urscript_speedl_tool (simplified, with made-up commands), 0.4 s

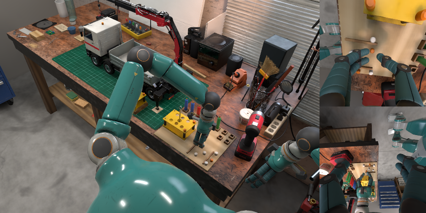R 341 746 478, -25 94 22, -67 0 -74, 110, tips 0 -64 146, 12 63 147, -12 63 147. L 186 870 701, -1 100 0, 58 1 81, 16, tips 0 18 146, 12 -16 147, -12 -16 146. Base. Camera 1735, 0 69 73, 100 0 0

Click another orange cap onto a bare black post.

right: speedl(in_tool([0.000, 0.000, 0.000, 0.00, 0.00, 0.00]), a=5)
right: rq_move(33)
right: set_thumb([0.000, 0.000, 0.000])
right: set_index([0.000, 0.000, 0.000])
right: set_middle([0.000, 0.000, 0.000])
left: speedl(in_tool([-0.001, 0.001, 0.015, 0.00, 0.00, 0.00]), a=5)
left: rq_move(221)
left: set_thumb([0.000, 0.000, 0.000])
left: set_index([0.000, 0.000, 0.000])
left: set_middle([0.000, 0.000, 0.000])
set_base([0.000, 0.000, 0.000])
